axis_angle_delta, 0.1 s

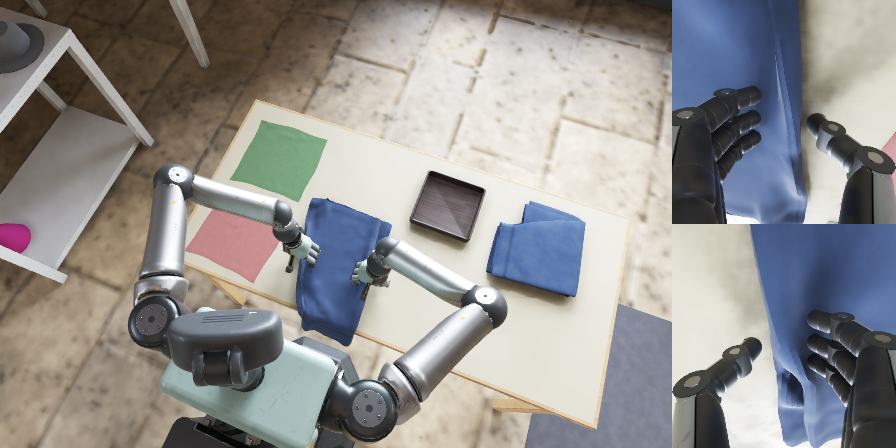R 448 -118 31, 0 12 -99, -3 99 12, 41, tips 0 -30 145, 23 29 147, 0 29 147, -23 29 147. L 447 112 30, 2 -13 -99, -10 99 -13, 41, tips 0 30 145, 23 -28 146, 0 -29 146, -23 -29 147. Base. Camera 80 -203 1443, 34 17 -93, 37 -93 -3

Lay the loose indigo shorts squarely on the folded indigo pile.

right position: 0.0 0.1 -0.3; gripper: 4.1; thumb: 0.0 0.0 0.0; index: 0.0 0.0 0.1; middle: 0.0 0.1 0.0; ring: 0.0 -0.1 -0.1
left position: 0.0 -0.1 -0.3; thumb: 0.0 0.0 0.0; middle: 0.0 0.0 0.0; ring: 0.0 0.0 0.0
base: 0.0 0.0 0.0
